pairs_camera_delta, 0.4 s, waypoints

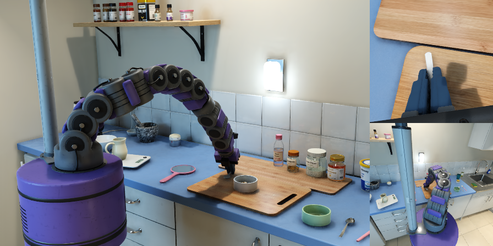R 200 204 1993, 23 69 69, 93 6 -37, 7. Base. Camera 1613, -3 -97 -24

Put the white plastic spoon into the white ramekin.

position x=+0 y=-40 z=-13 rotation rx=+0.5 ry=+0.1 rz=-0.2 grip=-1 | base forward=+0 left=+0 turn_left=+0.0
